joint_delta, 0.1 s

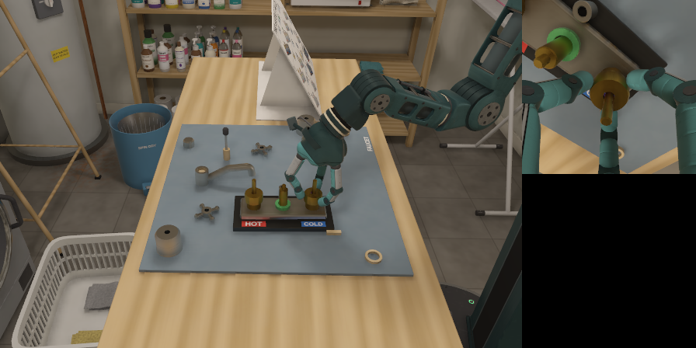R joints -35 13 100 -9 -69 -169, 465 243 72, 8 3 -100, -92 -39 -9, 37, tips 0 -26 152, 24 14 152, -23 14 153. Torso joints 815. Base. Camera 390 1001 680, 19 -78 -60, -97 -25 1

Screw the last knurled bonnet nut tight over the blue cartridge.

R452524463320433745483t500505497i490494496m510494495
